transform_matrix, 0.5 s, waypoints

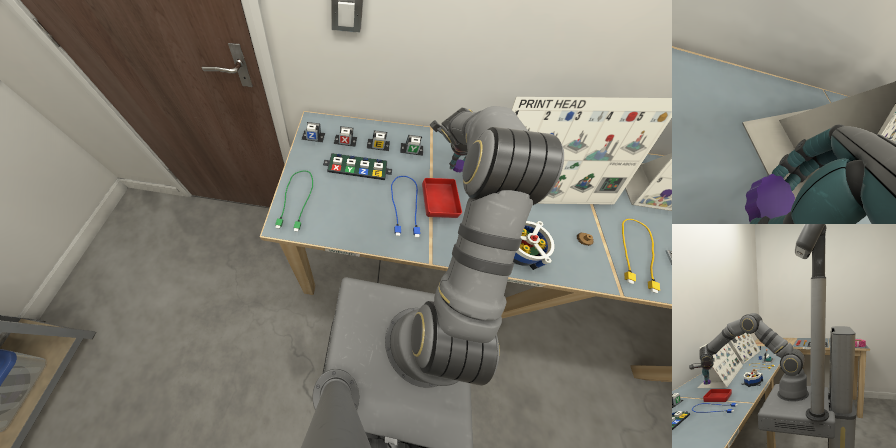R 588 -100 84, 1 0 -100, 55 -84 0, 34, tips 13 15 105, 18 61 105, 4 62 105. Base. Camera 3 171 686, 46 9 -89, 19 -98 0
matrix: 0.836 0.549 0.008 0.588 0.549 -0.836 0.000 -0.100 0.007 0.004 -1.000 0.084; gripper: 0.034; thumb: 0.013 0.015 0.105; index: 0.018 0.061 0.105; middle: 0.004 0.062 0.105
base: 0.000 0.000 0.000

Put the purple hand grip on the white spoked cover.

matrix: 0.841 0.540 0.001 0.456 0.540 -0.841 0.002 -0.120 0.002 -0.001 -1.000 0.095; gripper: 0.019; thumb: 0.014 0.026 0.103; index: 0.017 0.054 0.104; middle: 0.004 0.057 0.104
